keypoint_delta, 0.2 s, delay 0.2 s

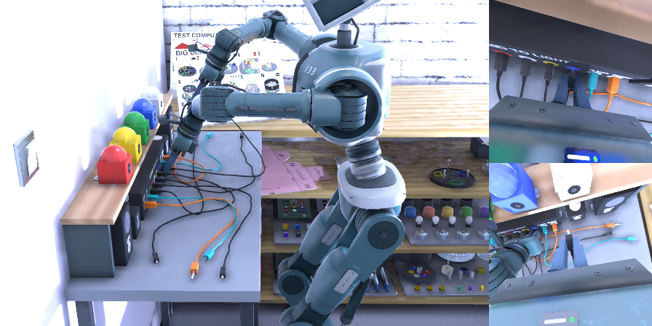R -163 569 1884, -51 86 2, 3 0 100, 12. L -242 737 1733, -51 86 1, 3 0 100, 12. Base. Camera 780, -1 39 92, 100 1 0

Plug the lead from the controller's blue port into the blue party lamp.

R500500500500499511499499487 L484499500498500487499500511 B500500500
